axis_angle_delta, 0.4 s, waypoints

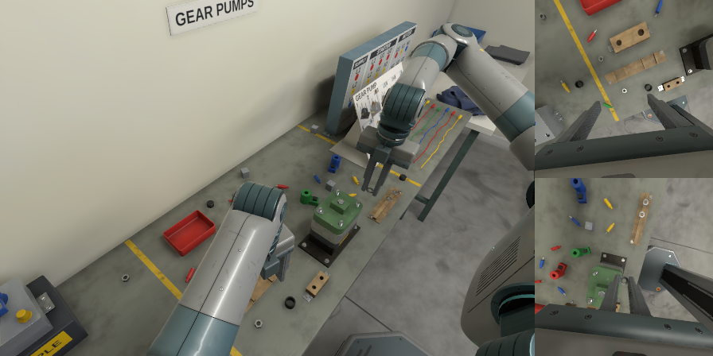R 417 -105 205, 0 -1 -100, -100 -9 1, 20. L 465 298 171, 0 0 -100, -26 -96 0, 108. Base. Camera 271 525 777, 45 -56 -69, -76 -65 4

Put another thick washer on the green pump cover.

right position: 1.3 10.6 -1.3; rotation: 0.92 -0.38 0.06 0.5; gripper: 0.0
left position: 0.0 0.0 0.0; rotation: -1.00 0.06 -0.06 0.1
base: 0.0 0.0 0.0
